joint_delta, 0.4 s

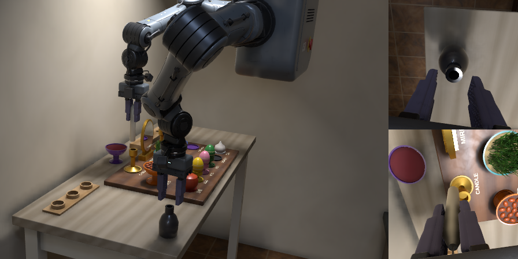R joints 94 -1 -110 82 -71 6 78, 462 44 204, 0 0 -100, -100 -8 0, 19. L joints 75 96 -126 139 -49 -35 26, 153 371 113, 0 0 -100, 100 -5 0, 42. Torso joints 668. Base. Camera -281 1340 634, 35 -89 -30, -92 -38 7

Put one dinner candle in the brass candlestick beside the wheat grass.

R510457473502529513546495 L500501500500500500500500 B500500500
